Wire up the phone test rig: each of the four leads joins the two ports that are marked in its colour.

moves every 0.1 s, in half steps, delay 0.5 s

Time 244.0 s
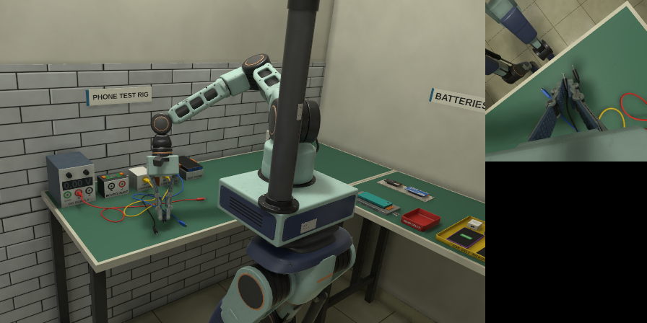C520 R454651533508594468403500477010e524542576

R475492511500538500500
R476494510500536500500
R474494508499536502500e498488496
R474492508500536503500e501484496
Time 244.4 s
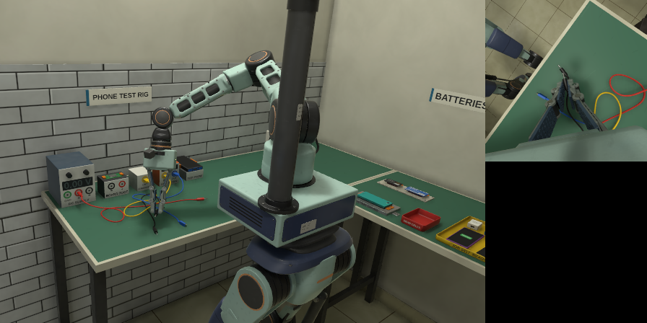C520 R449648535498594466400500504010e525539575

R473492510502538501500e497478493
R473494510500538500500
R474494508500536500500
R474492508500536500500
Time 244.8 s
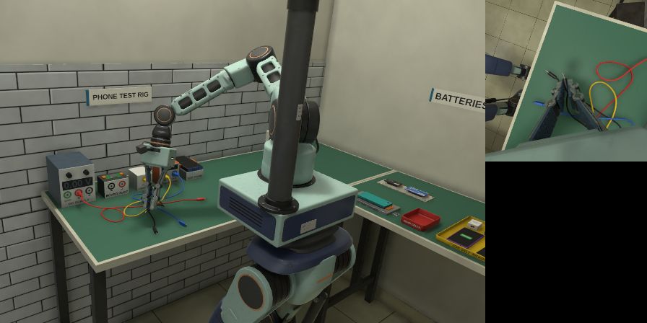C520 R443647538489594468405500533010e525536574

R474492508500538500500
R473492507499538502500
R473492510502536501500
R474492508502536501500
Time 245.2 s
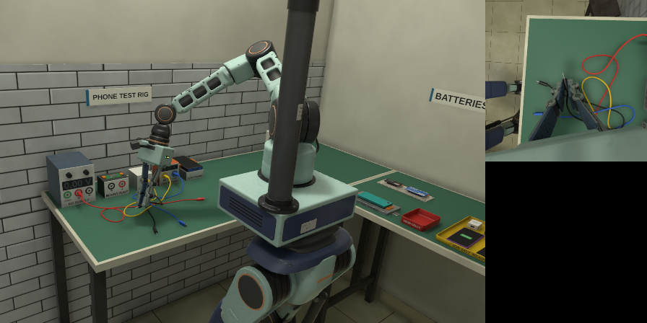C520 R437645540480594472418500558010e523531572

R473494507500536500500
R473492507500538500500
R471492509500538500500e465468467
R473492507500538500500
